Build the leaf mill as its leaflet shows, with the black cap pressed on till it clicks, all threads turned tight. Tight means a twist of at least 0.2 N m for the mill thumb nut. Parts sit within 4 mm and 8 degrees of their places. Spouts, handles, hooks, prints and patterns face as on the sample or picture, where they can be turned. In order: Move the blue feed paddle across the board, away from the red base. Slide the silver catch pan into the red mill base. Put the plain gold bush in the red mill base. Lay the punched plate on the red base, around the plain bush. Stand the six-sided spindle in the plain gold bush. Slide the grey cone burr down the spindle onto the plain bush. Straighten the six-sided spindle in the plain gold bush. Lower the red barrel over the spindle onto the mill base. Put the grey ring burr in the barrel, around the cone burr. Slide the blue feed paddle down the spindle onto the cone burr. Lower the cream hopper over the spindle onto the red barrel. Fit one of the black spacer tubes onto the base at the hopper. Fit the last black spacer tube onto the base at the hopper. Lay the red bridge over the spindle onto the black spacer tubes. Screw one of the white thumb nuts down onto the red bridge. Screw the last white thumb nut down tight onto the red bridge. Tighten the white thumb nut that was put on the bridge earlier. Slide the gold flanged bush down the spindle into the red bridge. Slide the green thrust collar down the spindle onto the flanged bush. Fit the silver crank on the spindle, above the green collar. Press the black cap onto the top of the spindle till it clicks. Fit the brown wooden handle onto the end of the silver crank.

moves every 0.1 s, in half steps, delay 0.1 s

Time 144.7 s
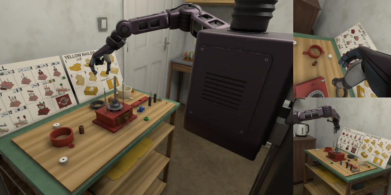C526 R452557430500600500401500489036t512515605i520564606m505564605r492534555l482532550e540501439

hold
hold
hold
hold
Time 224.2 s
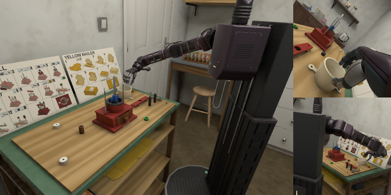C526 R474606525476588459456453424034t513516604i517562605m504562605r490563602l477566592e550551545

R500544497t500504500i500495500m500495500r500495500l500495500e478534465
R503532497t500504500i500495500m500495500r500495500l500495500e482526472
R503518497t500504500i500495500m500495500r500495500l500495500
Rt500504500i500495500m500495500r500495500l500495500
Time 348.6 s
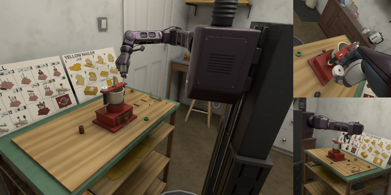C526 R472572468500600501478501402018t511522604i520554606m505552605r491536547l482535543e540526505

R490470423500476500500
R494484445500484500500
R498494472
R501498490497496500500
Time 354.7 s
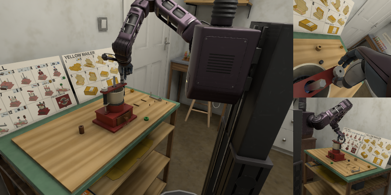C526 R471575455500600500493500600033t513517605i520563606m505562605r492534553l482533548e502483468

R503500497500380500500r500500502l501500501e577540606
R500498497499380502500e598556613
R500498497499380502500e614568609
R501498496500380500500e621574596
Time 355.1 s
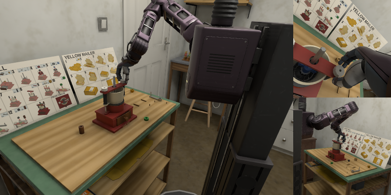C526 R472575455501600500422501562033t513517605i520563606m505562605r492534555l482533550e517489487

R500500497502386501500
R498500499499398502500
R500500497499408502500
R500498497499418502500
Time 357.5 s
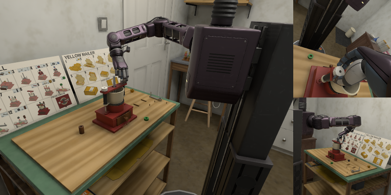C526 R472575455500600500547500412023t513520605i520554606m505556606r492534556l482533550e517514496

Rt500505499i499497499m500499499
Rt500511498i499496499m500499499r500500499l500500499
Rt501515497i499494498m500497498r500500497l500500498
Rt501515497i499493498m500495498
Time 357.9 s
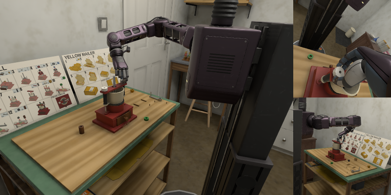C526 R472575455500600500547500412021t513519604i520552606m505554605r492534555l482533550e517514496

Rt501513497l501500498
R501498498r500500498l501500498
R500500500500516500500r500500498
R500500500500560500500r500500498l500500498
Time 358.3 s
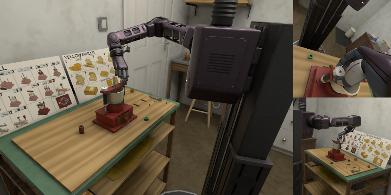C526 R472575455500600500547500412020t513521604i520552606m505554605r492534552l483533547e518514496

R500500500502600501500e575494536
R500500500502618501500i498492497r500500498l500500498
R498500499500616500500
R497500500499608502500
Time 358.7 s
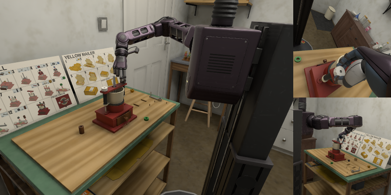C526 R472575455500600501493501400019t512522604i520553606m506555605r492533550l482533545e529513501

R499500502499600502500m499493498r500501498l500501499e559484514
R500500500499594502500e543490508
R500500500500588500500e535506509
R500500500500584500500e522528508
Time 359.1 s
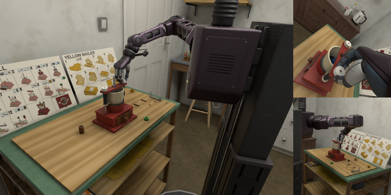C526 R472575455500600500430501428019t512522604i520553606m505555605r492534548l482534544e541511504

R502500501500592500500
R502500501500600500500
R502500501502608501500t502510498i499490497m500492497r499501499l500501499
R502500501502618501500
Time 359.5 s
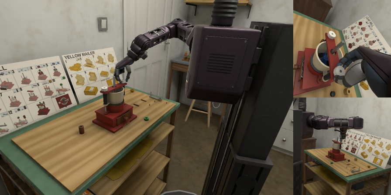C526 R471575455501600500402501481019t512523604i520553606m505555605r492534548l482534543e542515505

R501500498502616501500e396466461
R501500496500606500500e386412436
R503500500501598498500e388374409
R504498501503606500500e395376386
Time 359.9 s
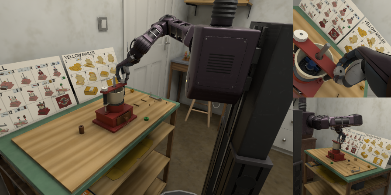C526 R471575455500600498416501554019t512522604i521552606m505555605r491535547l482535543e523508498

R504498501504616498500e406404379
R506498500504622498500e423428381
R506498500501616498500e442444389
R504498498503582500500e463464421
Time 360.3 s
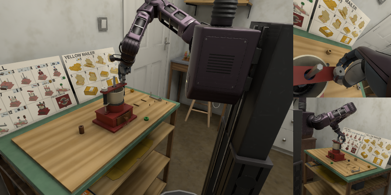C526 R471575455500600499476501597019t513522604i521552605m505554605r491535547l482535543e505488476

R504498498502536501500
hold
hold
Rt502512497i498493498m500495498r500501500
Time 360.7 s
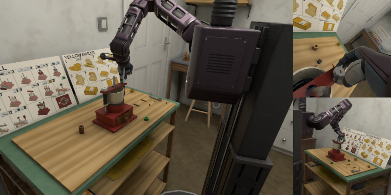C526 R471575456499600500513500599019t513521605i521551605m505553605r491535547l482535543e501483466

Rt501507499i499496499m500497499
Rt500501500i500499500m500499500r500499500
Rt500498500i500502500m500502500r500499500
R503500497t500496500i500504500m500504500
Rt500493500i500510500m500508500r500500501l500500501
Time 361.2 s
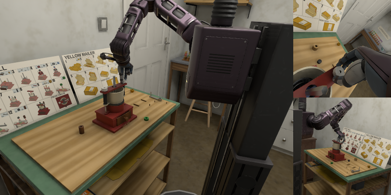C526 R471575456499600500512500599021t513519605i521553606m505554605r491535547l482535543e501483466

Rt499495500i499510500r500499505l500499503
Rt499499500i499506500r500500504l501497504
Rt500502500r500500503l500499503
R501498498500480500500r500500502l501498503
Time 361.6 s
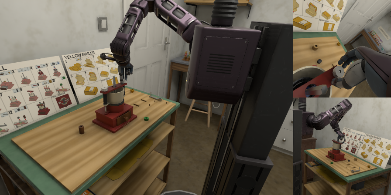C526 R471575456500600500512500599036t513514605i520563606m505562605r491534551l482534545e501484466

R501500498500436500500i500499500
R501500498500398500500t500501500r500500502l501499502e540502555
R503498497500382500500r500500502e559522588
R501498496500380500500e578540609
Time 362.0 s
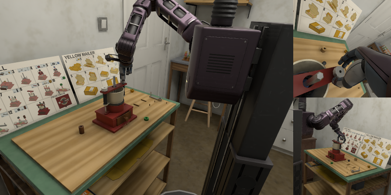C526 R471575456500600500475500597033t513516605i520562606m505562605r492534553l482532548e504483471

R500498497502380501500r500500502l500500501e595554611
R500498497500380503500e613566608
R501498496499378502500l500501501e622572594
R501500498500384500500
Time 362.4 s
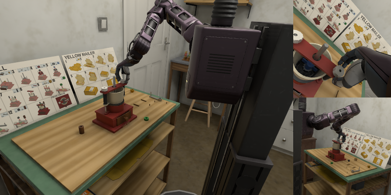C526 R471575455501600500412501547033t513517605i520562606m505562605r492534555l482532549e522492492

R500500500500398500500
R500500497499408502500
R498498496499416502500
R497498497500422503500e518522510
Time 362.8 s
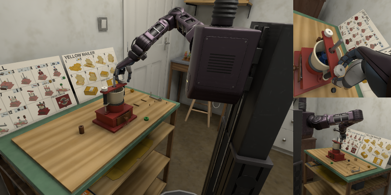C526 R472575455501600500403501476033t513517605i520562606m505562605r492534556l482533550e539502502

R497498500502428501500e508528509
R498500499502426501500e498544509
R500500497500416500500e488554508
R501500496500406500500
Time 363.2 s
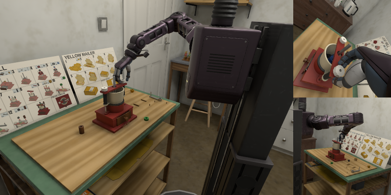C526 R471575456500600501427501432033t513517605i520562606m505562605r492534556l482533550e540508504

R503498497498396499500
R501498496500384500500
R500498494499380502500e414508468
R501500496499378502500e409496459
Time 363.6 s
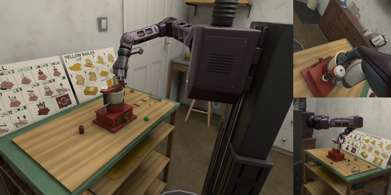C526 R472575456500600501488501401033t513517605i520562606m505562605r492534556l482533550e531514502

R503500497500410500500
R503500497500456500500
hold
hold
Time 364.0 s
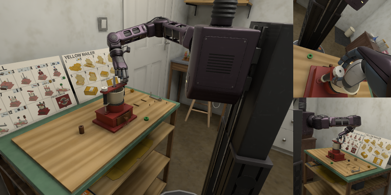C526 R471575455500600499546500411033t513517605i520562606m505562605r492534556l482533550e518514496

hold
Rt500506500i500493500m500495500
R500498497
Rt500506500i500493500m500495500
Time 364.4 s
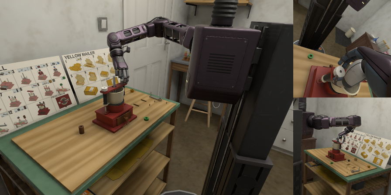C526 R472575455500600499547500412031t513518605i520561606m505561605r492534556l482533550e518514496

Rt500501500i500493500m500495500
Ri500493500m500495500
Ri499498499m500497500
Rt500507498i499496498m500499499
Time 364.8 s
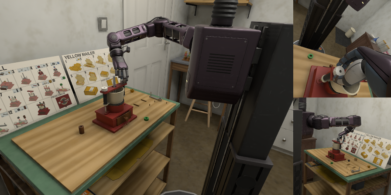C526 R472575455500600499547500412021t513520605i521553607m505555606r492534556l482533550e518514496

Rt501513497i499495498m500497498r500500498l500500498
Rt501515496i499492498m500495498
Rr500500497l501500498
R503498497501514498500m499494498l501500498
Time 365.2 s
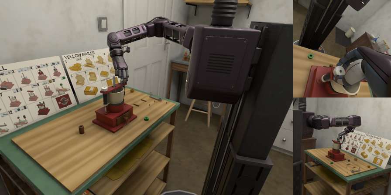C526 R472575455500600499547500412019t513523605i521553606m506555605r492534554l482533548e518514496

R501500498501556498500r500500498
R501500498502596501500r500500498l500500498e571496534
R501498498500616503500
R500498500499616502500r500500498l500500498
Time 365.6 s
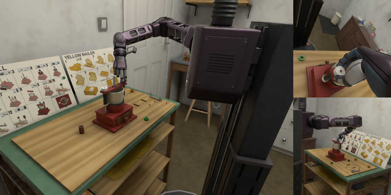C526 R472575455500600501505501400019t512523604i521553606m505555605r492534551l482533546e525514500

R498500499500610500500
R500500500500600500500i498492497m500493497r500500498l500501498e553484512
R500500500500592500500e545488509
R501500498499588502500e533510507
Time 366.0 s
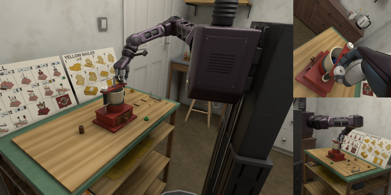C526 R472575455501600501437501422019t512523604i521553606m505556605r492534549l482534544e539512504

R501500498500584500500t502512497i498491497r500501499l500501499e526528509
R500500500500590500500
R500500500502600501500
R500498500502608501500
